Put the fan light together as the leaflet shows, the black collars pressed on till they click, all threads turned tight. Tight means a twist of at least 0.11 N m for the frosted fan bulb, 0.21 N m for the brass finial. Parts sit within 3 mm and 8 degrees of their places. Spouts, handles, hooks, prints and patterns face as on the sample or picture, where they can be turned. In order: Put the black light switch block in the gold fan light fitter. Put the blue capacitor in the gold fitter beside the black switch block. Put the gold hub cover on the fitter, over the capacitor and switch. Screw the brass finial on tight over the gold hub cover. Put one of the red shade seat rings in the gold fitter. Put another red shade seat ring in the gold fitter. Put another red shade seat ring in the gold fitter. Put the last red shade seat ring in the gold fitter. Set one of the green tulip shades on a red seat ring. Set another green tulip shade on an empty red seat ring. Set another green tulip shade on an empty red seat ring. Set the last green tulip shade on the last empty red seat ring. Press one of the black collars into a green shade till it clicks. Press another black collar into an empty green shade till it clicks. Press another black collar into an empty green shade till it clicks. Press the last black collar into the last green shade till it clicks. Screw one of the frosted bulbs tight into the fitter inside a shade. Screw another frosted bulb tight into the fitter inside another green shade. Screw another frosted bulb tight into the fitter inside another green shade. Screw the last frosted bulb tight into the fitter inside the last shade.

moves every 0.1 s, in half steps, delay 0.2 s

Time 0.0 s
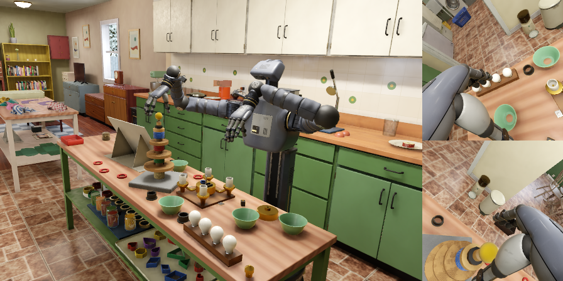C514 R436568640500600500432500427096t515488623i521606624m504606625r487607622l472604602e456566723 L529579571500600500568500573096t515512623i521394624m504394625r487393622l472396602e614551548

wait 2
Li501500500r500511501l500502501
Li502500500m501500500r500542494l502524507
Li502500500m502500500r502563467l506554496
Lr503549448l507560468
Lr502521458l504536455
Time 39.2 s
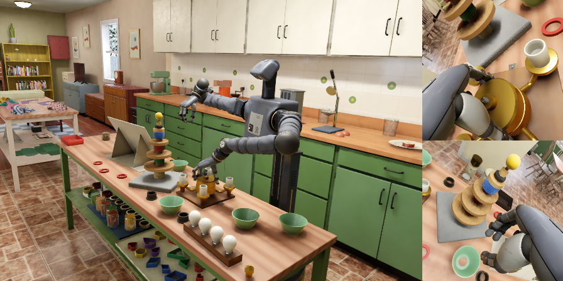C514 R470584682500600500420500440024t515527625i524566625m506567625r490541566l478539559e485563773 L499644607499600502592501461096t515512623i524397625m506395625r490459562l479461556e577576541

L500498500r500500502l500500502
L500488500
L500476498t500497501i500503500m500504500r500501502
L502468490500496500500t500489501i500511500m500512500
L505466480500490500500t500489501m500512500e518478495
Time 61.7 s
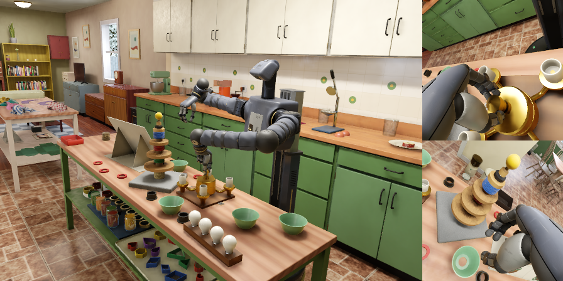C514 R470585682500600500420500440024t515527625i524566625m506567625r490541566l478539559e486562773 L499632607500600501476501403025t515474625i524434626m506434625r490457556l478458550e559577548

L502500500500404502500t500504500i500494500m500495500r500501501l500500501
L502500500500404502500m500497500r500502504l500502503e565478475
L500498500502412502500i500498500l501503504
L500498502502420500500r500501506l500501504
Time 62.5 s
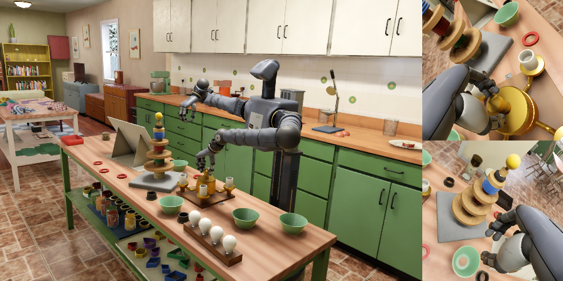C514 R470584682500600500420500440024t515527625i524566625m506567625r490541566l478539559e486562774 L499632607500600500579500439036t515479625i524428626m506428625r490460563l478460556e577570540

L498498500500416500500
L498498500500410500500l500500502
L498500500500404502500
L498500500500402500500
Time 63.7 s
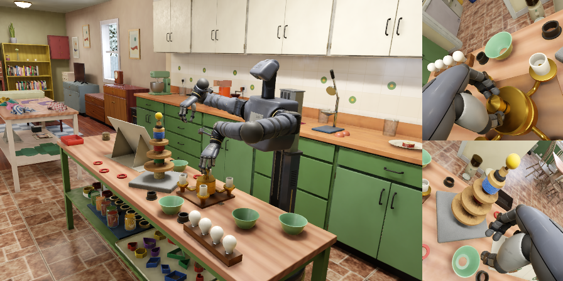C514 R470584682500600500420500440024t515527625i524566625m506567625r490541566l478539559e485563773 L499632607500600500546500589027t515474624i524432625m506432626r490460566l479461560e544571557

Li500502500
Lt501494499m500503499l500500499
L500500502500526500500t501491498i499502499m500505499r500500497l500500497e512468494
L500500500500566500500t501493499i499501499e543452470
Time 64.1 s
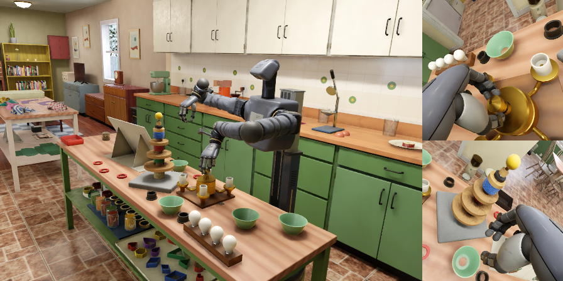C514 R470584682500600500420500440024t515527625i524566625m506567625r490541566l478539559e485563773 L499632606500600500545500589027t515476624i524435625m506433625r490460566l479461560e544570557

L500500500500592500500t500493499i499503499r500500497l501500497
L502500500500600500500t500492498m500504499r500500497l501499497
L502500500500602500500t500491498i500504499
L500500500500604500500m500505499r499500497l500500498
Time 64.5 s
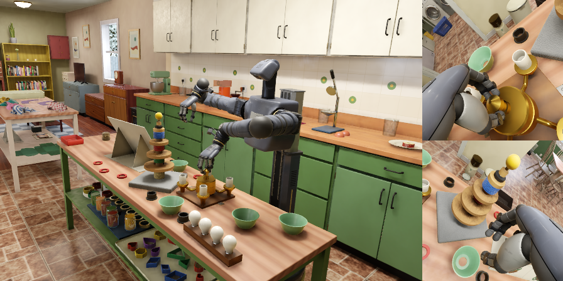C514 R470584682500600500420500440024t515527625i524566625m506567625r490541566l478539559e485563773 L499632607500600500582500557024t516474624i523434625m506435625r491460562l479461556e552564552

L500500500500598502500t499490498i499505499m500506498r499500497l500500498
L502500500502588500500t499489498l500500498e559486482
L502502500502582500500i499506499m500506498r500499498l500499498
L500502500502574500500t499489497
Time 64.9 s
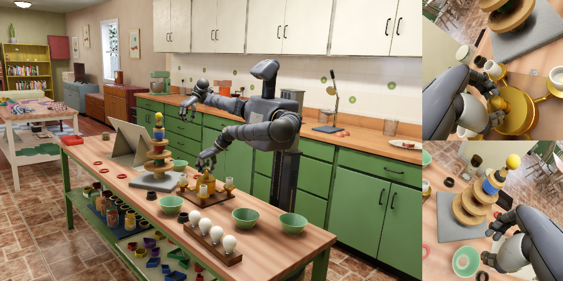C514 R470584682500600500420500440024t515527625i524566625m506567625r490541566l478539559e485563773 L499632607500600499599500488023t516473624i524434625m506435625r490460559l479460553e571564543

L500500500500566500500m500507497l500499499
L500500500500564500500r500499499l500499499
L500502500500566500500e492530498
L500500500500570500500e488562496
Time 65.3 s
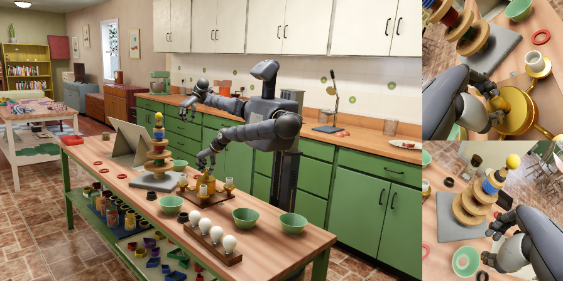C514 R470584682500600500420500440024t515527625i524566625m506567625r490541566l478539559e485563773 L499632607500600500580500440023t515473624i524434625m506435625r490459557l478459552e575560542

L500500500500574500500m500506498r500498499
L500502498500584500500
L500500500500596500500
L500500500500602500500
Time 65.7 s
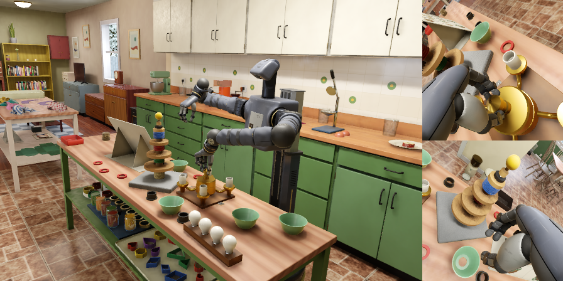C514 R470584682500600500420500440024t515527625i524566625m506567625r490541566l478539559e485562773 L499632606500600500539500408023t515473624i524434625m506435625r490458556l478459551e572569542

L500500500500596500500t499492498i500504499m500505498
L502500500500566500500t500497500i500501500m500502500
L502500500500524500500t500501500i500499500m500499500
L502500500498464500500t500502500i500498500m500498500e525490485
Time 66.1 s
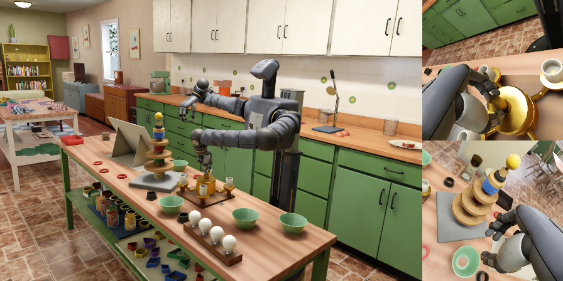C514 R470585682500600500420500440024t515527625i524566625m506567625r490541566l478539559e485562773 L499632607500600500472501404024t515473624i524434625m506435625r490457556l478459551e558575548

L502502498498416500500t500502500i500496500m500496500
L502500498500396502500t500503500i500496500m500496500
L500498500500396502500t500502500m500497500e573470471
L500498502502408502500i500498500m500498500r500502502l500501501e555458482
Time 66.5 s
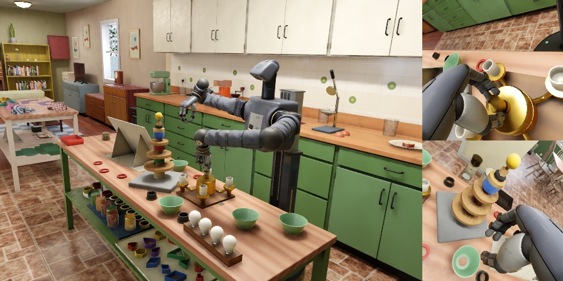C514 R470585682500600500420500440024t515527625i524566625m506567625r490541566l478539559e485563773 L499633606501600499505499400030t515476624i524431625m506432625r490457556l478459551e562574546

L500498502502422502500t500501500r500501504l500501503
L500500500500428500500m500499500r500503505l501503504
L500498500500432500500r500501506l501501505e512468500
L502498500500434500500
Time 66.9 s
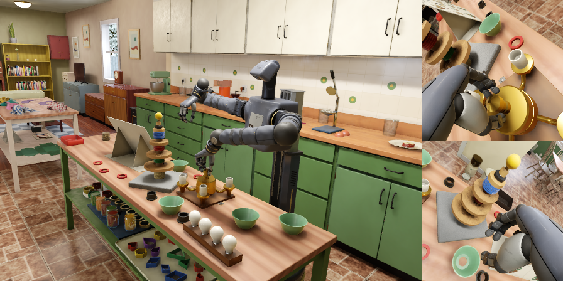C514 R470585682500600500420500440024t515527625i524566625m506567625r490541566l478539559e485563773 L499632606500600500564500423034t515478624i524429626m506429625r490458559l478460553e574567541

L500498502500436500500r500499503l500500502
L500500500500430500500r500500502l500500502
L498500500500422500500r500500502e474510505
L498500500500414502500l500500502
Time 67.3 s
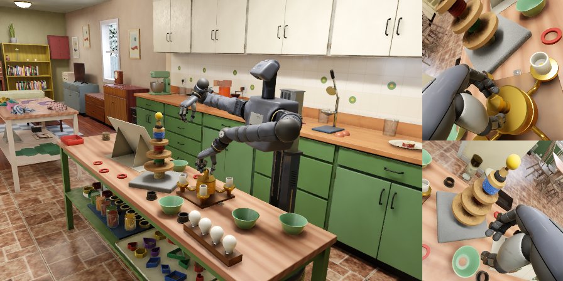C514 R470584682500600500420500440024t515527625i524566625m506567625r490541566l478539559e485563773 L499632607501600500592499462035t515478624i524428626m506429625r490459564l479461557e576563541

L496498500500404502500
L498500502500394500500e406508540
L498500502500390500500
L498500500500390500500e398512560
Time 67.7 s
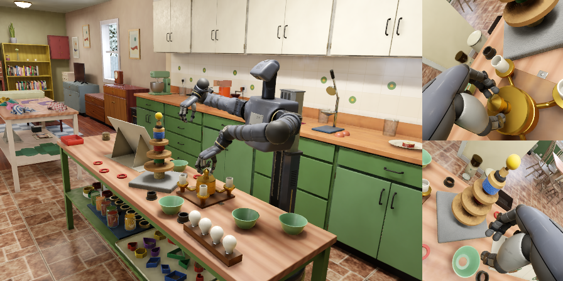C514 R470584682500600500420500440024t515527625i524566625m506567625r490541566l478539559e485563773 L499632606500600500597500526035t515478624i524428626m506429625r490459566l478461560e567566544

L500502500500390498500e403492570
L502500502500396498500t500497500i500504500m500503500e415456573
L502500502498428498500t500495500i500506500m500505500e444452556
L500498500498464498500t500495500i500506500e475468529
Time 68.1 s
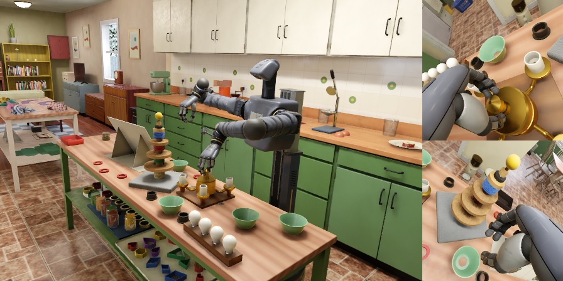C514 R470584682500600500420500440024t515527625i524566625m506567625r490541566l478539559e485562773 L499632607499600501549499587035t515478624i524429626m506429625r490459566l478461560e546567555

Lt500496500i500506500m500505500
L502500498t500500499i500501500m501500500
Lt500495499i499502499m500502499l501500499
Lt501489497i499504498m500503498r500500497l501500497
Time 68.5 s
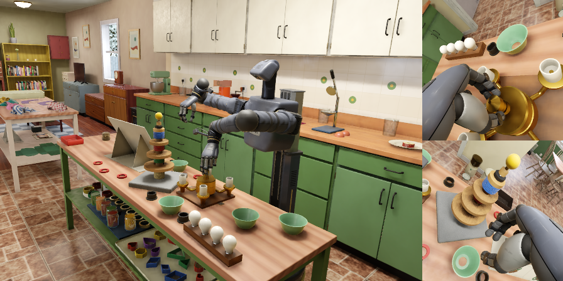C514 R470584682500600500420500440024t515527625i524566625m506567625r490541566l478539559e485563773 L499632607500600500526500597025t515474625i524435626m506434626r490459566l478461560e539560563

L500500500500504500500t501486497i499506498m500505498
L500500500500538500500r500500497l501500497
L500498498500578500500r499500497l501500497e545480464
L502498498500598500500m500505498
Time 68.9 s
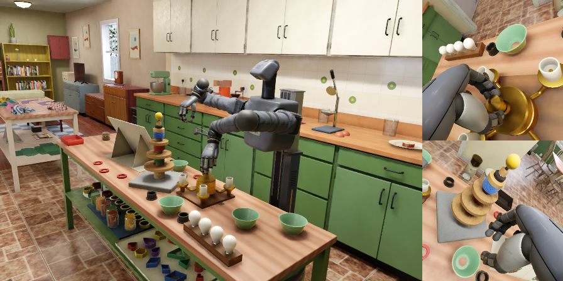C514 R470584682500600500420500440024t515527625i524566625m506567625r490541566l478539559e485563773 L499632607500600500530500596024t515473624i524435625m506434625r491459563l479461557e539560563

L500500498500602500500r500500497l500500498e582484441
L500500500500604500500t500488497r500499497l500500498
L500498500500604500500e596494446
L500500498500600502500
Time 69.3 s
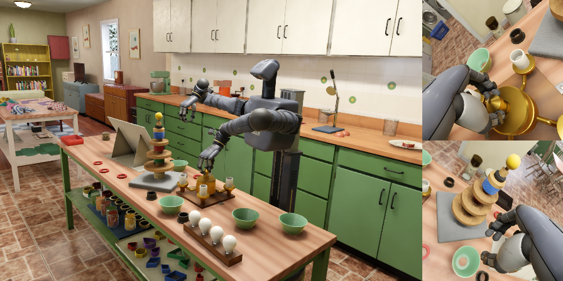C514 R470584682500600500420500440024t515527625i524566625m506567625r490541566l478539559e485563773 L499632607501600500585499553024t516473624i524435625m506434624r490460560l479461554e552557553

L502500500502596502500t499488497m500504499r500499498l500499499e577486471
L500500500502584500500
L500500500502568500500e524460501
L500500500500556500500i499507498m500505498r499499499l500499499
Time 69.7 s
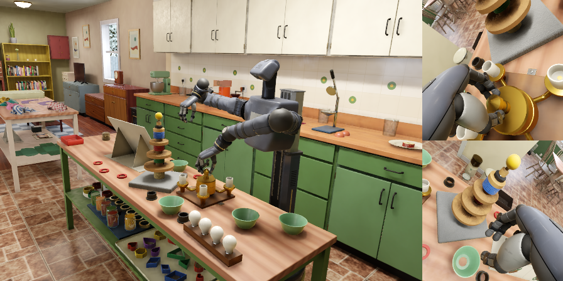C514 R470585682500600500420500440024t515527625i524566625m506567625r490541566l478539559e485563773 L499632607500600500599500484023t516472624i524434625m506434625r490458557l479460552e569555545

L500500500500552500500
L498500498500550500500e496492504
L498500498500550500500e506532488
L500500498500548500500e509562480
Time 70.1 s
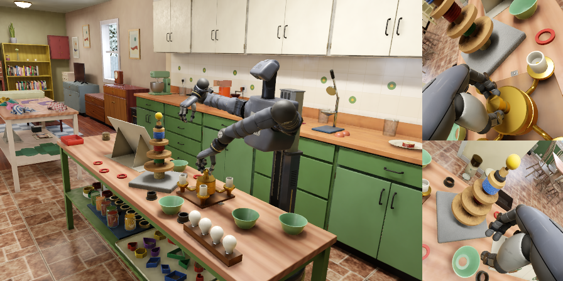C514 R470584682500600500420500440024t515527625i524566625m506567625r490541566l478539559e485563773 L499632607500600500584500446023t515472624i524435625m506434625r490457556l478459551e572547546

L500500500500548500500e507572480
L500500500500560500500e495584486
L500500500500578500500e478582497
L500500500500592500500
